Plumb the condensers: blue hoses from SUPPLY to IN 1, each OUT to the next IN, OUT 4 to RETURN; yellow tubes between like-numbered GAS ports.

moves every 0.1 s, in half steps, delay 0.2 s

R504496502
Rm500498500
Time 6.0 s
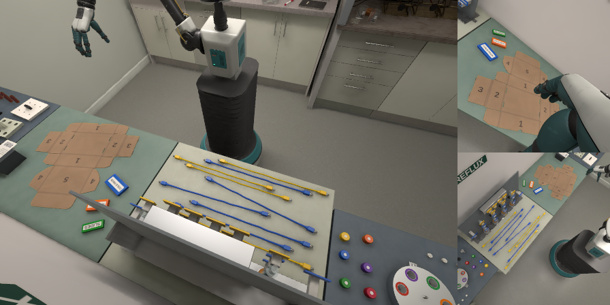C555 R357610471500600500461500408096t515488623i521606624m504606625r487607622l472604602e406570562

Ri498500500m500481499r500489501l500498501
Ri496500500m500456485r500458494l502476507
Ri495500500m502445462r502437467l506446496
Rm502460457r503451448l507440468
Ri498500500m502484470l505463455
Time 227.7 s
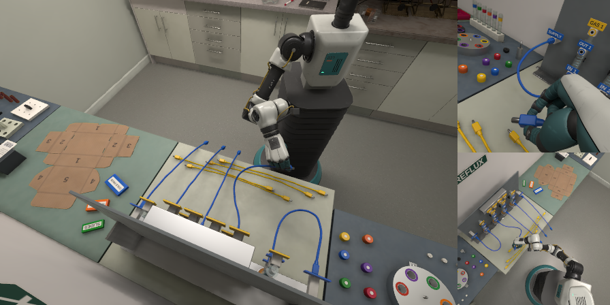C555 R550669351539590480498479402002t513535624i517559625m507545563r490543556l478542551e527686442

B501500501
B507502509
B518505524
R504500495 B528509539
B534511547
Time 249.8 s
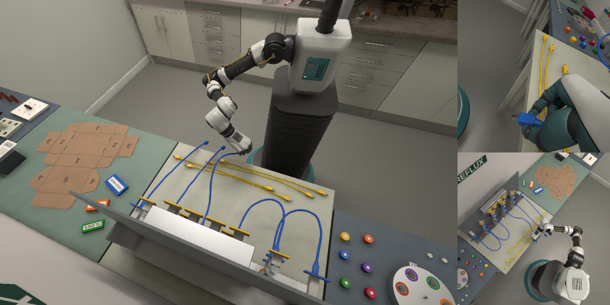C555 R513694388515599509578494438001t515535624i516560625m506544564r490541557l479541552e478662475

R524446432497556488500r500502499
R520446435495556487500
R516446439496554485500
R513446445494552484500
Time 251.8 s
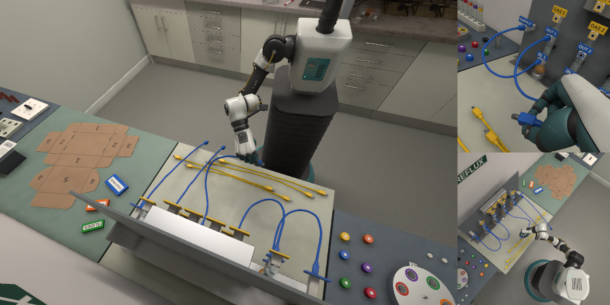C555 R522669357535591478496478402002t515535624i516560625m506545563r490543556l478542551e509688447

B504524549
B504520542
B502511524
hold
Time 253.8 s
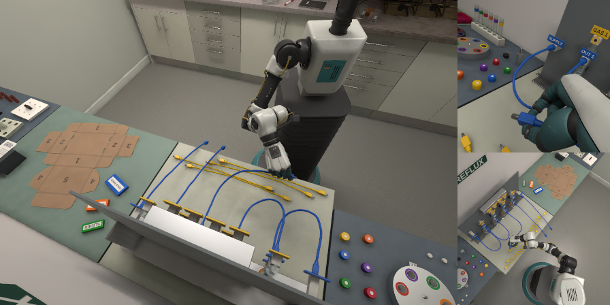C555 R548667340540589478498477403002t515535624i516560625m506545563r490543556l478542551e525689428

R451484463497560483500
R449484467497560483500
R448488468497560483500
R448490468498560486500
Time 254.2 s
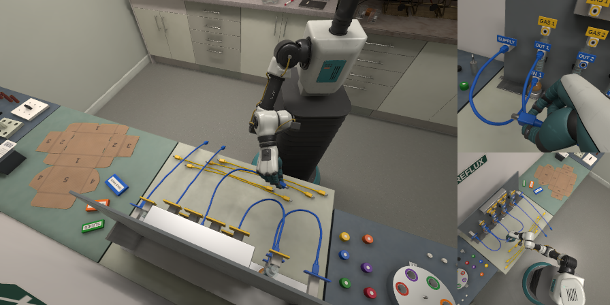C555 R538664330538584461457478413002t515535624i516560625m506545563r490543556l478542551e535690423

R448494468498562486500
R450494469497562488500
R453496468497562488500
R455498467499560488500
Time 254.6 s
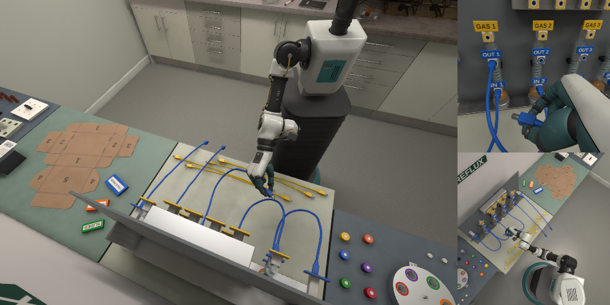C555 R526662323527579444421485441002t515535624i516560625m506545563r490543556l478542551e544689416

R456500465499562488500
R460500463498562490500
R462498462497562492500
R467498461497560492500
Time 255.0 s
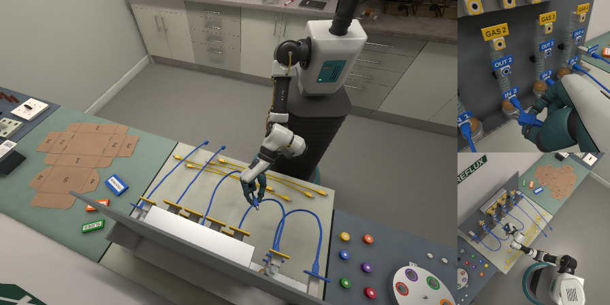C555 R515662315507576435402493481002t515535624i516560625m506545563r490543556l478542551e552684406

R470496458498550495500
R473496457497538497500
R477496459498522499500
R481496463
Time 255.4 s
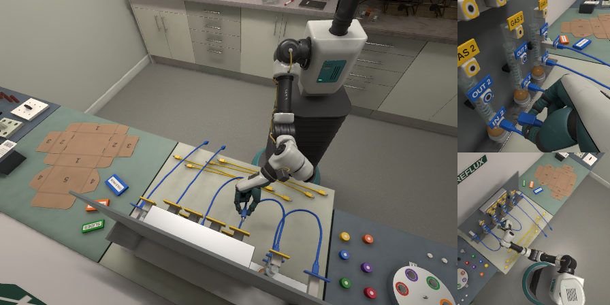C555 R506663305484575436403499524002t515535624i516560625m506545563r490543556l478542551e554673395

R489496471
R493496482
R498496490
hold
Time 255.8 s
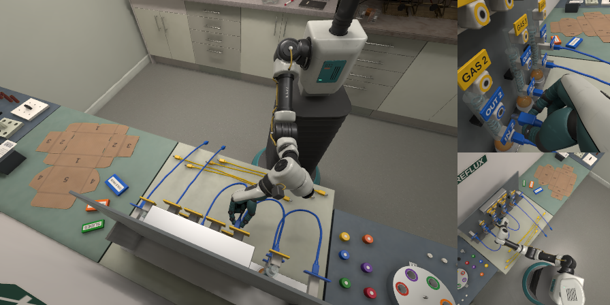C555 R501663297478575438406500533002t515535624i516560625m506545563r490543556l478542551e553664388

hold
hold
R500496496501504498500
R498494490503506497500
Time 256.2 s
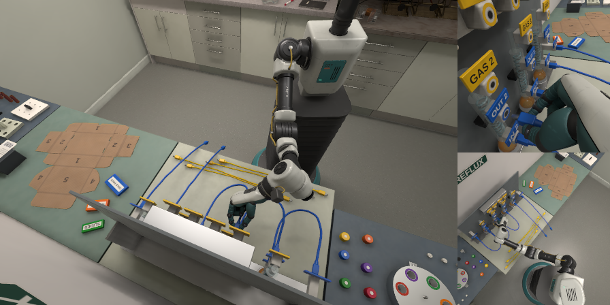C555 R501663296478575437406500533002t515535624i516560625m506545563r490543556l478542551e553663387

R498492490503506497500
R498494490503504499500
R497496492
R498496495
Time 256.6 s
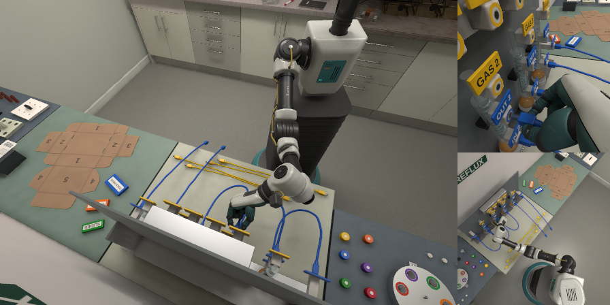C555 R500663294477576440407501537002t515535624i516560625m506545563r490543556l478542551e552659385

R501496498
hold
hold
hold
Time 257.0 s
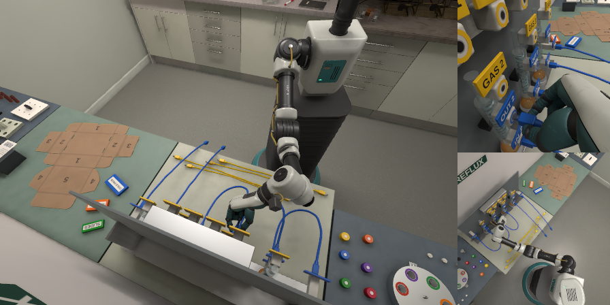C555 R499662292477577440407500537002t515535624i516560625m506545563r490543556l478542551e552657384

hold
R501496494
R500498489
R499498487
R500498485500500500500
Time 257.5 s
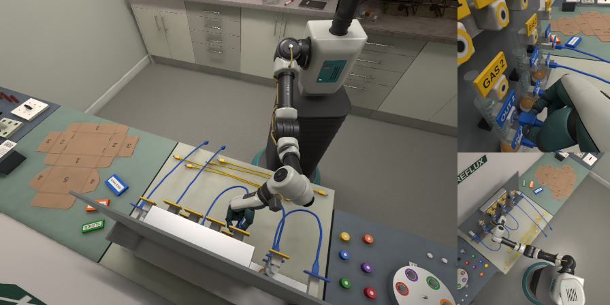C555 R499663292477577440407500537002t514535624i516560625m506545563r490543556l478542551e552656384

R501498483
R503498484
hold
R502498486
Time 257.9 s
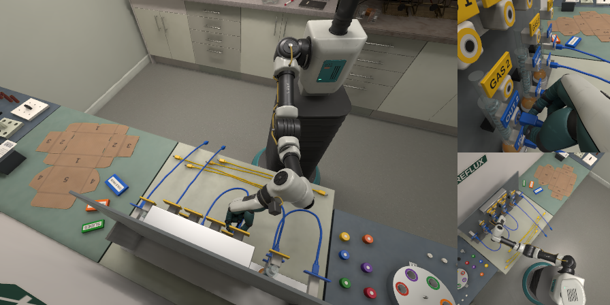C555 R499663290476577441408500538002t513536624i516560625m506545563r490543556l478542551e552653382

hold
hold
hold
R502498495t506531485i506468484
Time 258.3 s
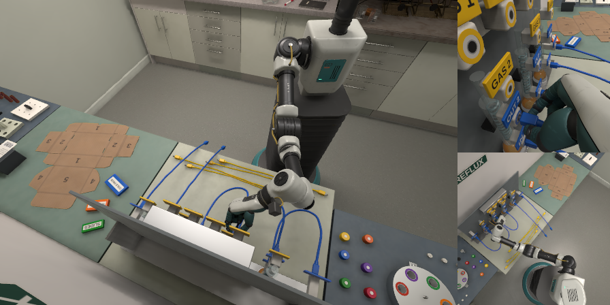C555 R499663290476577441408500538001t513536624i515561625m506545563r490543556l478542551e552653382

R503498499t505525490i505474489
R502498501t501509497i501491497
R504496502t499499500i500501500
R505496509497490501500t499497500i499503500
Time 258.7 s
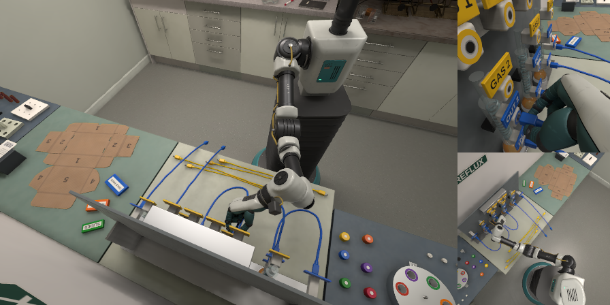C555 R499663291476577441407500538002t513536624i515561625m506545563r490543556l478542551e552654382

R506498520497480501500t500495500i500504500
R507498529495476502500t501493500i500504500m500499505r500498504l500499504
R507496529495476502500t503504500i501495500m500499512r500497510l501497509
R506496522497482501500t502504501i500495500l501498508
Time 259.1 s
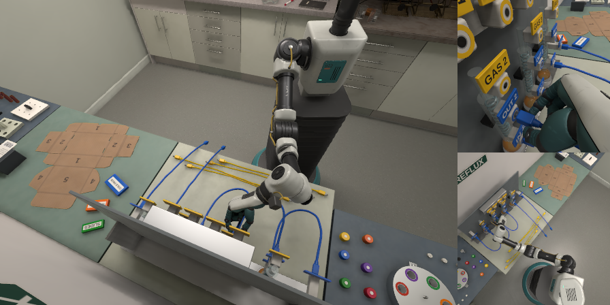C555 R500663293481576438404500529008t513532624i515565625m506545563r490543556l478542551e551659385

R505496513499490502500i500494500r500499506
R504498506499496502500t500502500i500496500r500500502
Rt501513495i502486495m500500499r500500499l500500499
Rt500503500i501497500m499500500r500501500l501500500
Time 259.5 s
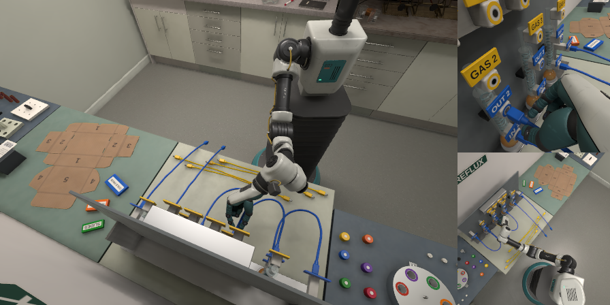C555 R501663296488574434402500518003t515534625i515560626m507544574r490540566l479539560e550667391

R502494501500500500500t501510497i502490497m500500498r500500499l500500499
R501492498t502520493i503481492m500500497r500500497l500500497
R501490494t503526489i505475488
R500492489t503521492i504479491m500500497r500500497l501501497
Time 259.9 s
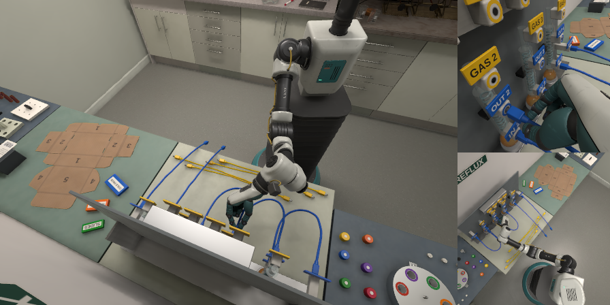C555 R501663296488575434402500518000t515537624i516557625m506544573r490540565l479539559e550668391

R500496485t502518493i503482492m500500497r500500497l501501498
R500498480t502515495i503484494m500500497l501501498
R500498476t502513495i503486495m500500497r500500497l500500498
R498498475t501512496i502487496m500500497l500500498
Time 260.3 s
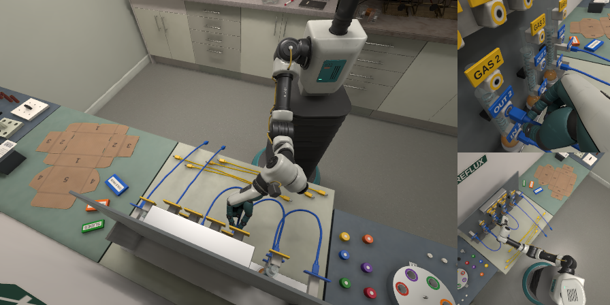C555 R501663295488575435402500518000t515538624i516557625m506544569r490540561l479540555e550666390

R498500475t501511496i502488496m500500497r500501497l500500498
R501500478t501511497i502489496m500500497l500501498
Rt501510497i502490497m500500497
Rt501509497r499501499l500501499
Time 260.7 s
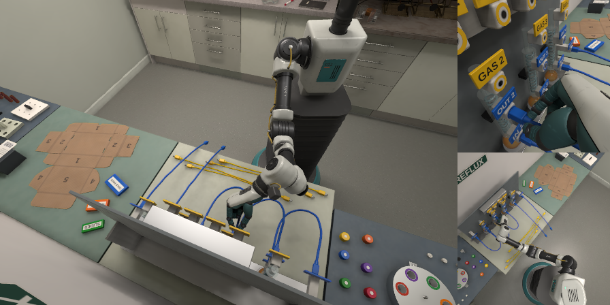C555 R500662294487575435402500519000t515537624i516556625m506544566r490541558l479540553e550664389

Rm500501498l500501499
Ri501491497r500502499
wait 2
R503498493498498499500t501508498i501492497m500499501
R504496506500500500500t501501499i500498499m500500502r500498502l500499501
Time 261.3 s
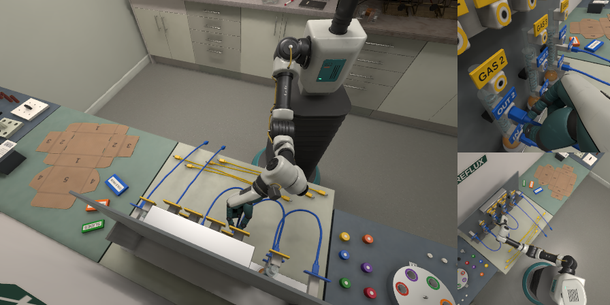C555 R500662294487575435402500519000t514537624i516557625m507545562r490543556l478542551e550664388

R506490511t501493501i500506500m500500505r500498507l501498505
R509478515t500489501i499510500m500499510l501498508
R508456521501494503500t500489501i499510500r500499504
R506444527501488503500t500494500i499506500r500500502l500499504
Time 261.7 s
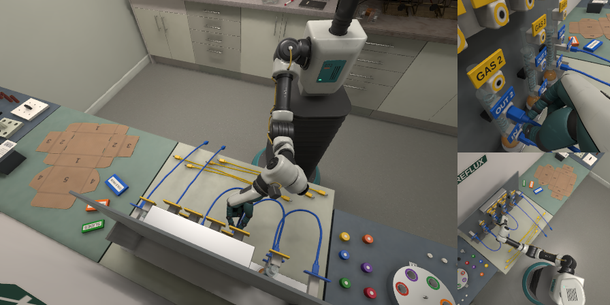C555 R500662295487575436402500519001t515536624i516559625m507545565r490541559l478541553e550665389

R495460526505470502500r500500502
R488486523511452505500m500500501
R484502521511444509500r500500502
R488504521510442513500
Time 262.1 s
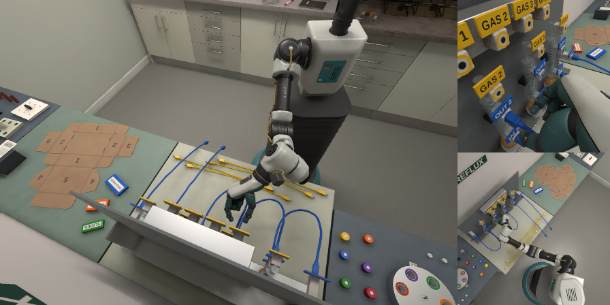C555 R501654299493576436400498508015t515526625i515568625m507544573r490541564l479539559e548666390

R493504521511442516500
R497504523511442516500
R500506524511442516500
R502508525511442516500
